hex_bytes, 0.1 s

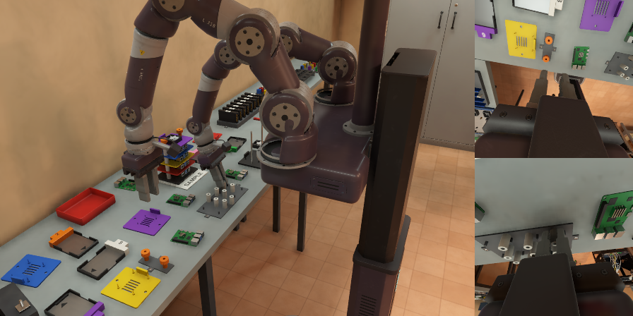R -81 725 1185, 31 94 -15, 44 0 90, 14. L -241 538 838, 0 100 0, 47 0 88, 24. Base. Camera 1604, -2 47 88, 100 4 0

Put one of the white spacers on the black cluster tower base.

7F57FF7EE800800800FFF800800800800800800BE9800800800
